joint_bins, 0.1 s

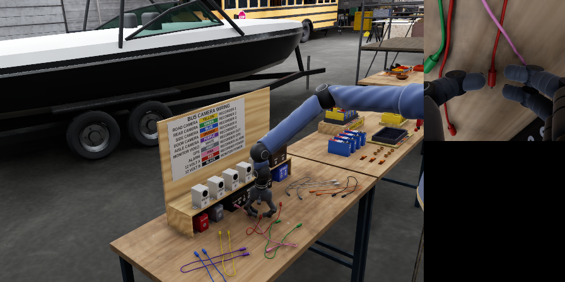R joints 83 47 -114 91 -65 -14 136, 768 -422 21, 6 -14 -99, 100 -4 6, 23, tips 0 -23 159, 15 21 160, -15 22 160. Torso joints 907. Base. Camera 553 1134 1012, 26 -90 -35, -97 -26 -5

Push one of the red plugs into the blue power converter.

127 128 128 127 129 128 128 38 128 128 128 128 128 128 128 128 128 128 128 128 128
